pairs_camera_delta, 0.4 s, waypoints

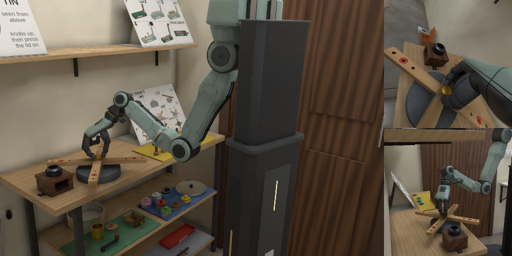R -410 115 1530, -2 95 30, -97 5 -23, 24, tips 17 31 148, 30 74 149, 8 74 148, -13 49 74. Base. Camera 1504, 2 -95 -30

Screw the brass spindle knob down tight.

position x=-3 y=+0 z=+0 rotation rx=-0.6 ry=+34.5 rz=+11.3 grip=-15 thumb thumb_x=+4 thumb_y=+21 thumb_z=-5 index index_x=-1 index_y=-6 index_z=-1 middle middle_x=+0 middle_y=-7 middle_z=-2 ring ring_x=+0 ring_y=+1 ring_z=-4 | base forward=+0 left=+0 turn_left=+0.0
